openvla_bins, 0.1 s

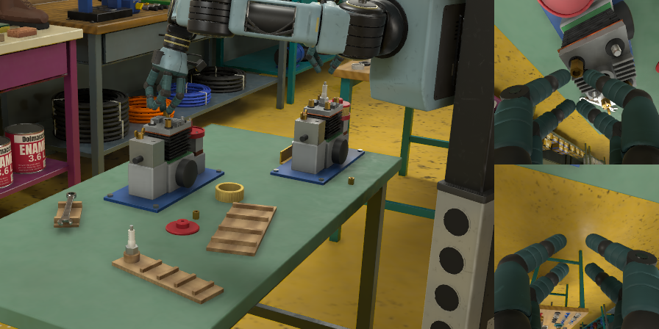R 218 -275 2176, 4 81 58, -97 -10 21, 19, tips 19 -18 131, 19 17 131, -19 17 131, -19 -17 131. L -202 -136 1813, -27 95 14, 58 28 -77, 12, tips 19 14 130, 19 -14 131, -19 -9 129, -19 7 128. Base. Camera 648, 3 -95 -32

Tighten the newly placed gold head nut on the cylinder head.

128 128 128 128 128 128 42 128 128 128 128 128 128 128 128 128 128 128 128 130 129 128 129 92 116 37 128 128 128 128 127 128 128 127 129 128 130 129 128 128 128
